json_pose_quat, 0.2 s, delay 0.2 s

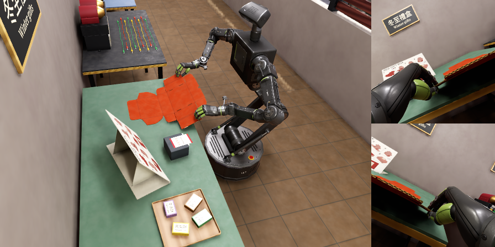R 445 -242 72, 68 23 -70, 71 1 70, 0, tips 16 37 124, 21 52 126, 4 53 125, -13 52 122, -28 49 109. L 436 213 69, 66 -27 -70, -73 0 -69, 1, tips 16 -40 124, 21 -56 125, 4 -57 124, -13 -56 122, -27 -53 109. Base. Camera 867 1430 1198, -20 -70 -68, -97 25 3
{"right": {"position": [0.445, -0.242, 0.072], "rotation": [0.189, 0.616, 0.685, 0.341], "gripper": 0.000, "thumb": [0.016, 0.037, 0.124], "index": [0.021, 0.052, 0.126], "middle": [0.004, 0.053, 0.125], "ring": [-0.013, 0.052, 0.122], "little": [-0.028, 0.049, 0.109]}, "left": {"position": [0.436, 0.213, 0.069], "rotation": [0.171, -0.616, 0.685, -0.348], "gripper": 0.001, "thumb": [0.016, -0.040, 0.124], "index": [0.021, -0.056, 0.125], "middle": [0.004, -0.057, 0.124], "ring": [-0.013, -0.056, 0.122], "little": [-0.027, -0.053, 0.109]}, "base": [0.000, 0.000, 0.000]}

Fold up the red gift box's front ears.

{"right": {"position": [0.448, -0.244, 0.087], "rotation": [0.141, 0.642, 0.694, 0.293], "thumb": [0.016, 0.050, 0.120], "index": [0.020, 0.046, 0.123], "middle": [0.004, 0.051, 0.124], "ring": [-0.012, 0.048, 0.122]}, "left": {"position": [0.439, 0.215, 0.085], "rotation": [0.126, -0.641, 0.693, -0.305], "gripper": 0.000, "thumb": [0.017, -0.051, 0.120], "index": [0.020, -0.050, 0.123], "middle": [0.004, -0.056, 0.124], "ring": [-0.013, -0.055, 0.121], "little": [-0.028, -0.053, 0.109]}}
